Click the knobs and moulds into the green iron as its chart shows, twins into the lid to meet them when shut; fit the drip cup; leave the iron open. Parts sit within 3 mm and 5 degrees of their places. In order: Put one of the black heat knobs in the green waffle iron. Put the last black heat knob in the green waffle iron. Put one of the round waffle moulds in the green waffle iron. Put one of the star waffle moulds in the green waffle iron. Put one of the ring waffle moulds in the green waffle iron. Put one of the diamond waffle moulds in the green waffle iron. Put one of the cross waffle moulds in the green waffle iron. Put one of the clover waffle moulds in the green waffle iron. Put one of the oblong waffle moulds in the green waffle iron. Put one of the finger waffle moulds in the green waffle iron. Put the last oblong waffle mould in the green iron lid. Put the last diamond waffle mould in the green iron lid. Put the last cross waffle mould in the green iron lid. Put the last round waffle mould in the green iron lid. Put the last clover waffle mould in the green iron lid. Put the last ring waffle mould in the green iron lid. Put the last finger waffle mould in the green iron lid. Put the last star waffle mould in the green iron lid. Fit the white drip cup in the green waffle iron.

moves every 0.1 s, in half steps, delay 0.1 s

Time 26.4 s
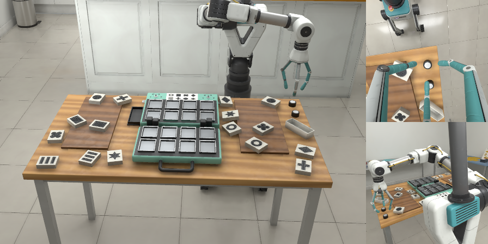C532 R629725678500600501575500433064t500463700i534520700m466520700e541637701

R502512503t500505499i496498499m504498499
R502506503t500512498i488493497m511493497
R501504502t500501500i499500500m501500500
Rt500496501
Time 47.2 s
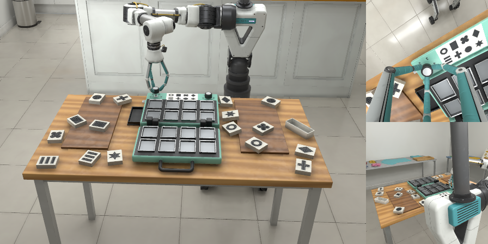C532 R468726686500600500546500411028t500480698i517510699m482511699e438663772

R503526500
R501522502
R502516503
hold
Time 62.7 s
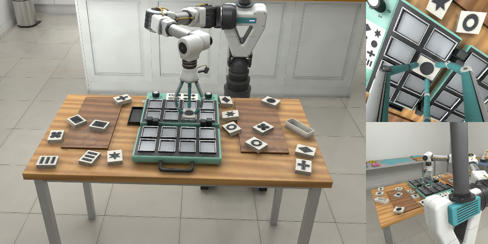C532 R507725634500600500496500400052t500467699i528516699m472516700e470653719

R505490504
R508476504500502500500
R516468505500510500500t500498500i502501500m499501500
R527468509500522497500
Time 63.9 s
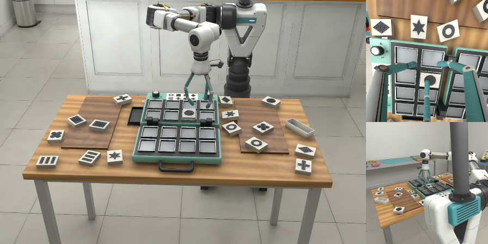C532 R521718638504600500453502412065t500461699i534519699m467520699e472649719

R549496515504542495500t500497500i503502500m497502500
R551498517504542495500
R551498517504542495500t500497500i503502500m496502500
R551498517504542495500e511492494
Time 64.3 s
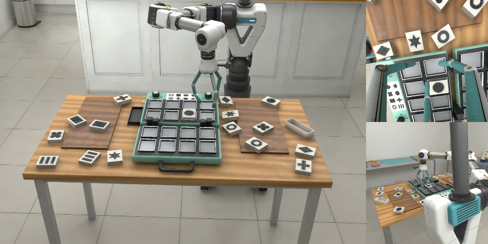C532 R530718641508600501431506428072t500457699i537521699m464521699e474648718

R549500515504542495500t500498500
R549502515504542495500
R549504515505544496500
R549506515505542496500
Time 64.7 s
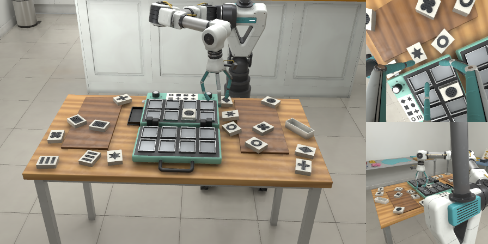C532 R539718643511599500415509449077t500455699i539523699m461523699e476646717

R549508515505542496500
R548510516506542495500
R544516514506542495500e510502493
R541524514506542495500e508502494
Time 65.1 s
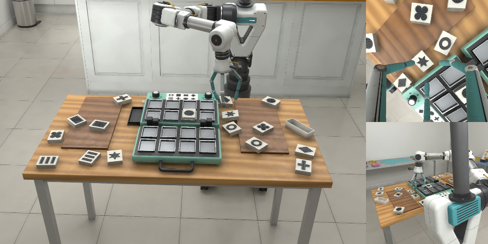C532 R548720646513599500404513474077t500455699i539523699m461523699e478646715

R531528511505538496500e506502495
R520526507505532496500
R511524504503522498500
R505522504
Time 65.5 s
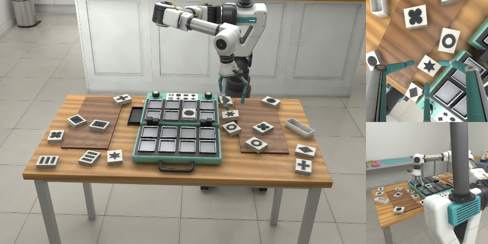C532 R554725647515599501401515498077t500455699i539523699m461523699e480645714

R502518503
R501510502
R501504502
hold
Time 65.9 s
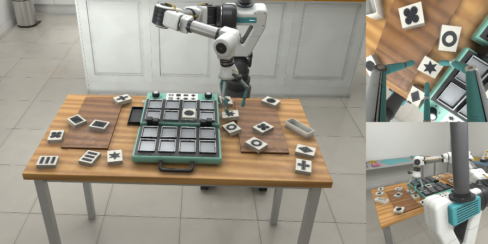C532 R554728648516599501401516503077t500455699i539523699m461523699e480647714

hold
hold
hold
R504518502499502498500
R508538504497502500500t500502500i499499500m502499500
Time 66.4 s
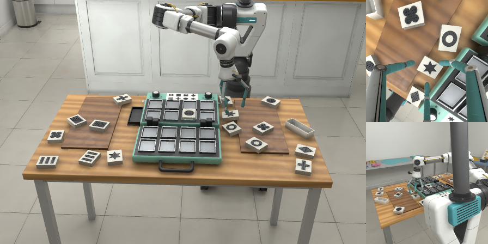C532 R554729648516599501401516503077t500455699i539523699m461523699e480647714

R510552503t500505500i494496500m506496500
R511546501t500502500i499499500m502499500
R508530501
Rm498501500
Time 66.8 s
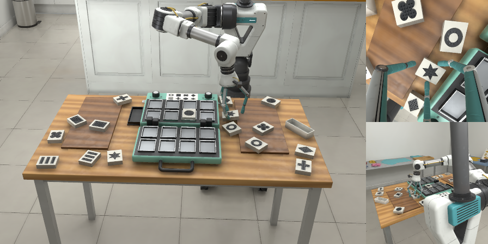C532 R556738648516599500401516503070t500458699i536521699m464521699e480651713

hold
Rt500503500i498499500m502498500
Rt500508500i493496501m507496500
Rt500501500i498499500m502499500
R502498503t500507499i491495499m509495499
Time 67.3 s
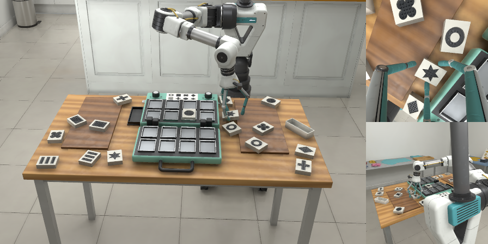C532 R556739648516599499401516503066t500461699i535520699m466520699e480652713

Rt500512497i484491496m516491496
Rt500517497i479488495m522488495
Rt500511498i479490495m521490495
Rt500509498
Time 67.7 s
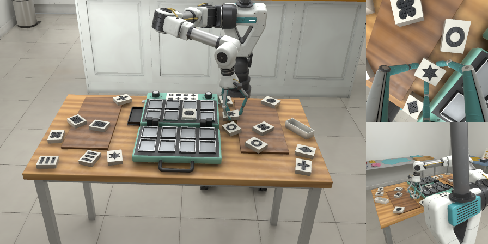C532 R556739648516599499401516503055t500470698i532516699m469516699e480652713

hold
hold
R501498502i479491495m521491495
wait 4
R501498502
hold
hold
R501484502i479492495m521492495
R501470502498496501500
R500458500496484501500
R498456501495472504500e504482502
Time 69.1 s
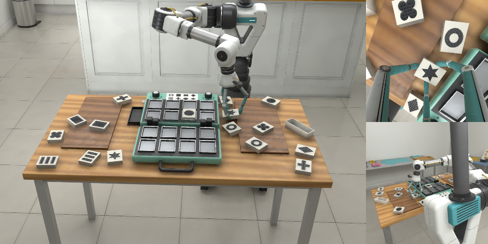C532 R556736647516599499401516502055t500470698i532517699m469516699e479651713

R497454500495464504500
R496456498494460505500
R493456498494458505500
R489456499495456506500
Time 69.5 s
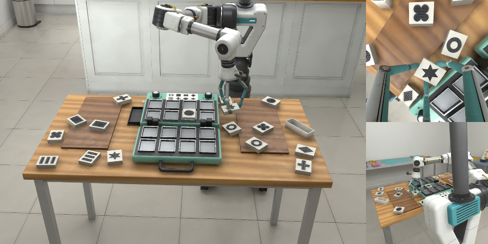C532 R555729647514599499403514479055t500470698i532517699m469516699e480648713

R485460497495456506500i478492495m522493495
R481464495495458506500
R477468493496458505500
R473470491496458505500e500494503
